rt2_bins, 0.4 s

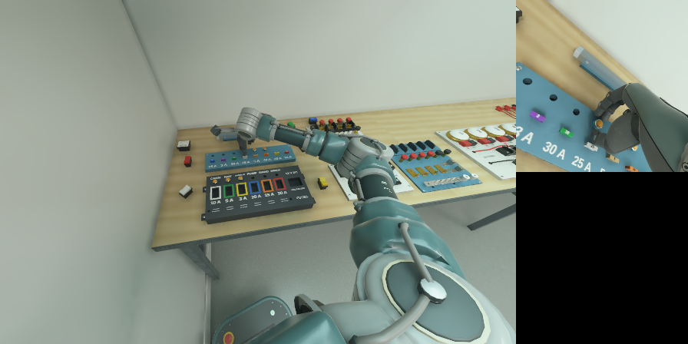R 644 -204 33, 1 0 -100, 97 -25 1, 22, tips 15 29 124, 23 66 125, 7 65 125, -10 40 66, -21 39 59. Base. Camera 124 -36 516, 60 -27 -75, -41 -91 0

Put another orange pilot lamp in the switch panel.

0 128 128 128 128 128 128 223 128 132 128 127 122 128 128 122 128 128 128 128 128 128 128 128 128 128
